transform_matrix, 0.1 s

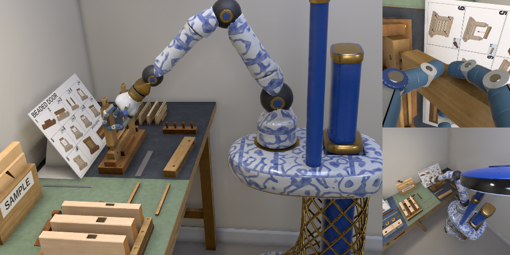R 654 67 189, 71 9 -70, 66 -42 62, 31, tips 0 -11 147, 8 6 147, -43 22 147. Base. Camera 39 1560 908, 19 -88 -43, -98 -17 -8
matrix: 0.237 0.665 0.708 0.654 0.906 -0.415 0.087 0.067 0.352 0.621 -0.701 0.189; gripper: 0.031; thumb: 0.000 -0.011 0.147; index: 0.008 0.006 0.147; middle: -0.043 0.022 0.147
base: 0.000 0.000 0.000

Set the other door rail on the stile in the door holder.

matrix: 0.237 0.665 0.708 0.654 0.905 -0.416 0.087 0.068 0.352 0.621 -0.700 0.184; gripper: 0.016; thumb: 0.000 -0.008 0.146; index: 0.002 0.010 0.145; middle: -0.028 0.014 0.145
